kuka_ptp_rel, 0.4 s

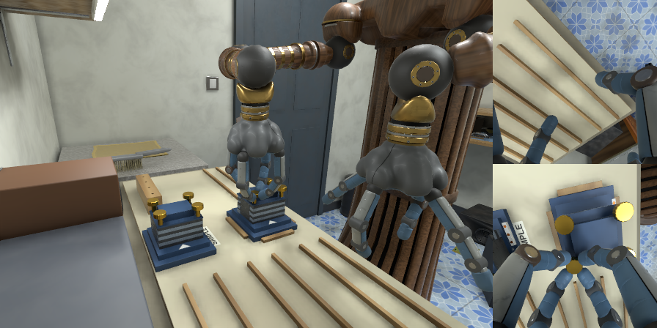R joints 3 84 -92 78 87 -92 -52, 659 149 125, -7 -7 -100, -60 80 -1, 20, tips 0 -22 177, 20 0 177, 0 18 176, -19 0 176. L joints 77 95 -105 123 86 -74 50, 531 409 115, 0 -1 -100, -100 -6 0, 88, tips 0 54 179, 146 0 158, 0 -54 179, -146 0 157. Torso joints 367. Camera 952 687 391, -42 -85 -31, -90 44 2

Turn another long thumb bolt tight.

R: PTP_REL {A1 0.32, A2 -0.63, A3 0.84, A4 0.60, A5 -0.94, A6 -0.46, A7 41.43}
R: GRIP(5.6)
L: PTP_REL {A1 0.01, A2 0.03, A3 0.03, A4 0.06, A5 0.01, A6 -0.01, A7 0.04}
L: GRIP(88.1)
